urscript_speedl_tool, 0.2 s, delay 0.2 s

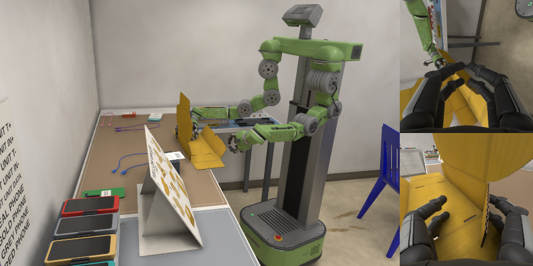R -68 635 1630, -26 25 -93, -96 -1 27, 73, tips 18 -44 147, 18 45 147, -18 44 147, -18 -43 147. L 186 595 1419, -33 53 78, 20 85 -49, 6, tips 19 11 147, 18 -11 147, -18 -11 147, -18 11 147. Base. Camera 1464, 1 35 93, 100 -3 0

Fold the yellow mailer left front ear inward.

speedl(in_tool([0.000, 0.000, 0.000, 0.00, 0.00, 0.00]), a=5) # right
rq_move(138) # right
set_thumb([0.000, 0.000, 0.000]) # right
set_index([0.000, -0.005, -0.003]) # right
set_middle([0.000, 0.000, 0.000]) # right
set_ring([0.000, 0.000, 0.000]) # right
speedl(in_tool([-0.148, -0.011, 0.037, 0.02, 0.10, 0.04]), a=5) # left
rq_move(243) # left
set_thumb([0.000, 0.000, 0.000]) # left
set_index([0.000, 0.000, 0.000]) # left
set_middle([0.000, 0.000, 0.000]) # left
set_ring([0.000, 0.000, 0.000]) # left
set_base([0.000, 0.000, 0.00])
